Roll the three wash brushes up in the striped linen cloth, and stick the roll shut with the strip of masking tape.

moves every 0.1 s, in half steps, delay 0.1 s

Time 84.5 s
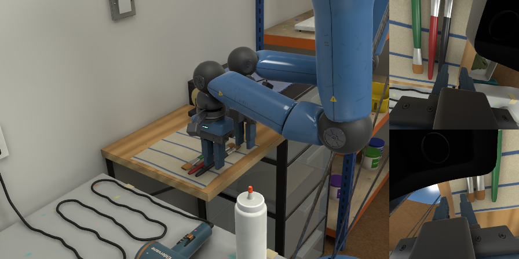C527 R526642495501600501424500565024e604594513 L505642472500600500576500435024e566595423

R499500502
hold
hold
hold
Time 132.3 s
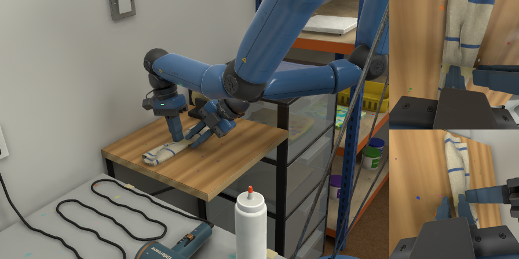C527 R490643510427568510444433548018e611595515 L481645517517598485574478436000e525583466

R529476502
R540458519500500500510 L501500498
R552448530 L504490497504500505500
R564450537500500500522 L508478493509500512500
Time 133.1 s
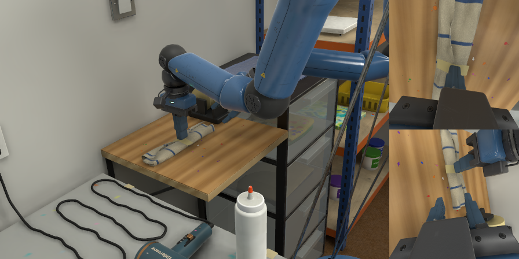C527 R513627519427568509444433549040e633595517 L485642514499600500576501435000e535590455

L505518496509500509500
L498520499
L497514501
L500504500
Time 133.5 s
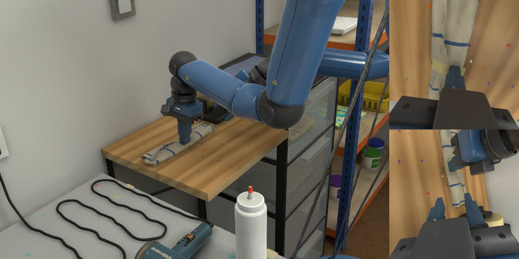C527 R513626519427568510444433548040e635594517 L485645513493600506575509435000e541593449

hold
hold
R500500500
hold
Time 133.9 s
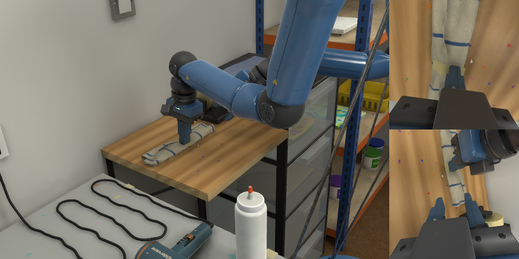C527 R513626519427568510444433548040e635594517 L486645513493600506575509435000e541593449

hold
hold
L503486499
L502468496
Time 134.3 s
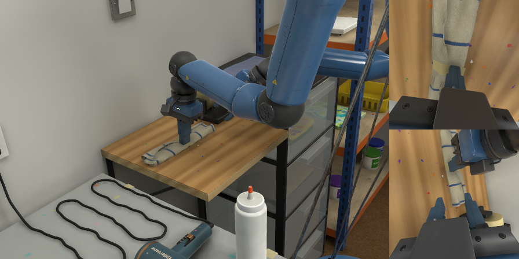C527 R513626519427568510444433548040e635594517 L486645513493600506575509435000e541593449

L502456480
L504454459500500500519
L506454442
L508456431500500500540
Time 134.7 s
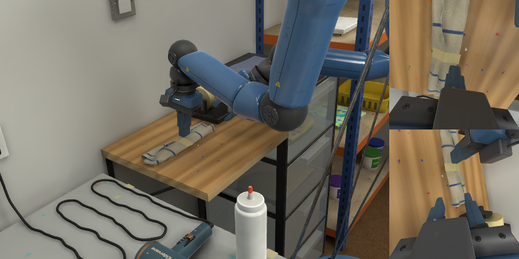C527 R513626520427568510444433549040e635594517 L486637509493600506575509435000e542593446

L509458425
L510462428
L506476455
hold
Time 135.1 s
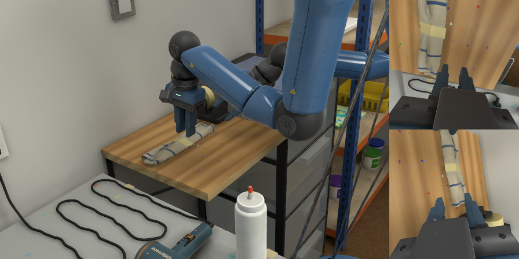C527 R513626519427568510444433548040e635594517 L488627492493600507575510435031e548595438

L500500500
hold
hold
hold
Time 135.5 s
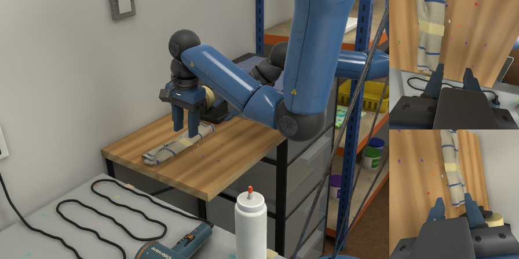C527 R513626520427568510444433549040e635594517 L488626491493600506575509435040e549595438

hold
hold
hold
hold
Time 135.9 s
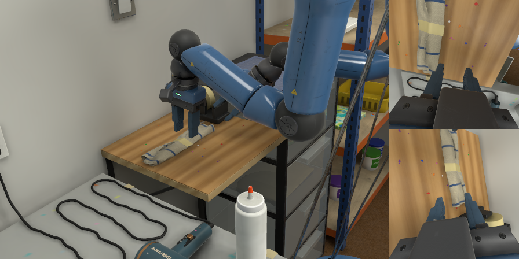C527 R513626519427568510444433548040e635594517 L488626491493600506575509435040e548595438

hold
hold
hold
hold
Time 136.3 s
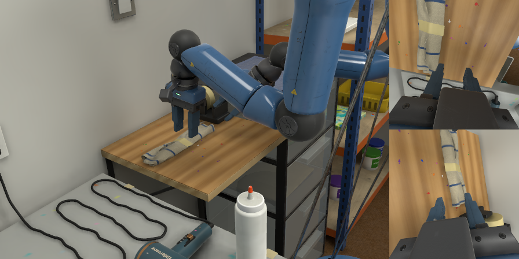C527 R513626519427568510444433548040e635594517 L488626491493600506575509435040e548595438

hold
hold
hold
hold
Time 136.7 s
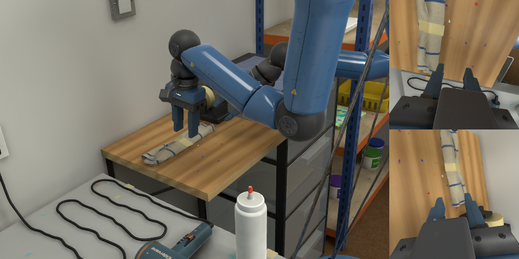C527 R513626519427568510444433548040e635594517 L488626491493600506575509435040e548595438

done
